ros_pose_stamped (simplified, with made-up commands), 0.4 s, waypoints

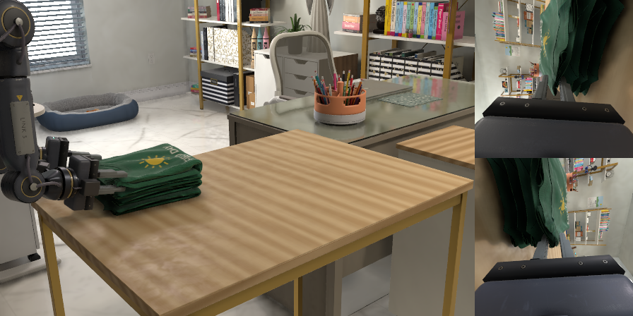R 525 -85 83, 95 19 -24, 25 0 97, 22. L 519 66 83, 96 -13 -24, -25 -2 -97, 22. Base. Camera 139 -1238 531, 49 81 -32, 85 -53 -3
right_pose: {position: {x: 0.5253, y: -0.0855, z: 0.0825}, orientation: {x: 0.514, y: 0.596, z: 0.487, w: 0.378}}
right_gripper: {position: 0.0225}
left_pose: {position: {x: 0.5190, y: 0.0665, z: 0.0825}, orientation: {x: -0.535, y: 0.578, z: -0.474, w: 0.393}}
left_gripper: {position: 0.0224}
base: {forward: 0.0000, left: 0.0000, turn_left: 0.000}

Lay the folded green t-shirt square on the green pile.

right_pose: {position: {x: 0.5192, y: -0.0856, z: 0.0840}, orientation: {x: 0.515, y: 0.596, z: 0.486, w: 0.378}}
right_gripper: {position: 0.0228}
left_pose: {position: {x: 0.5138, y: 0.0668, z: 0.0838}, orientation: {x: -0.535, y: 0.578, z: -0.474, w: 0.393}}
left_gripper: {position: 0.0228}
